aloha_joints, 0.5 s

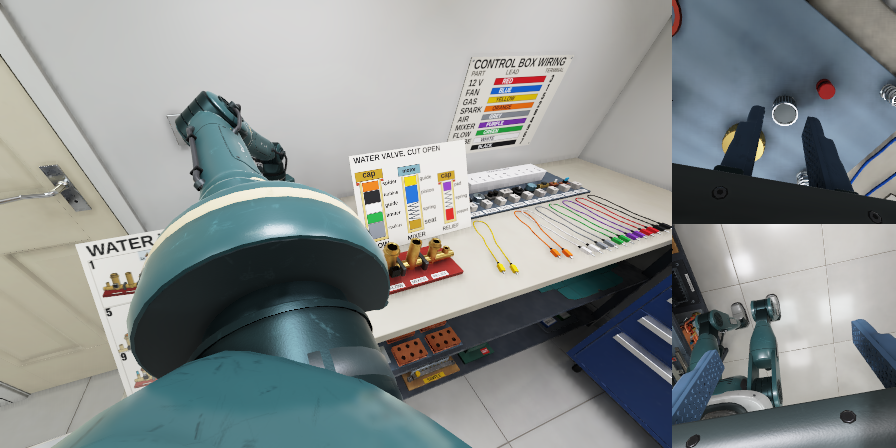R joints -6 124 35 121 -47 92 -135, 308 -280 368, 0 0 -100, 0 -100 0, 110. L joints 44 107 -98 56 -43 58 -137, 98 772 61, 1 -1 -100, 94 33 1, 34. Torso joints 413. Base. Head 71 38. Camera 57 81 533, 26 74 -62, 95 -33 0
[0.772, 1.863, -1.714, 0.982, -0.758, 1.014, -2.383, 0.31, -0.100, 2.167, 0.606, 2.112, -0.824, 1.613, -2.365, 1.00, 0.413, 0.000, 0.000, 0.000, 1.238, 0.667]

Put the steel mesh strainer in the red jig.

[0.784, 1.812, -1.784, 0.952, -0.707, 0.971, -2.399, 0.31, -0.100, 2.167, 0.606, 2.112, -0.824, 1.613, -2.364, 1.00, 0.413, 0.000, 0.000, 0.000, 1.238, 0.667]
